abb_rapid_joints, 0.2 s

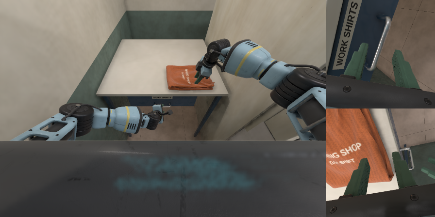R joints 90 28 -85 61 -95 71 -52, 630 -203 270, 20 18 -96, -98 12 -18, 36. L joints 70 14 -110 79 -3 -50 28, 538 5 88, 78 -25 -58, -61 -11 -78, 39. Torso joints 511. Base. Head 0 54. Camera 94 0 714, 58 0 -81, 0 -100 0
T_ROB_R: MoveAbsJ [89.7,28.0,-84.6,61.0,-95.0,71.3,-52.1], vmax, fine, tool0;
T_ROB_R: g_MoveTo 36.4;
T_ROB_L: MoveAbsJ [69.8,14.1,-109.8,79.3,-3.4,-50.2,28.0], vmax, fine, tool0;
T_ROB_L: g_MoveTo 39.4;
Set_torso [510.6];
Set_base [0.0,0.0,0.0];
Set_head [0.0,54.4];

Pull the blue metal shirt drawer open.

T_ROB_R: MoveAbsJ [89.4,28.0,-84.5,60.8,-94.6,71.0,-57.5], vmax, fine, tool0;
T_ROB_L: MoveAbsJ [69.1,13.0,-113.6,74.3,-9.4,-47.5,28.5], vmax, fine, tool0;
Set_head [0.1,54.4];
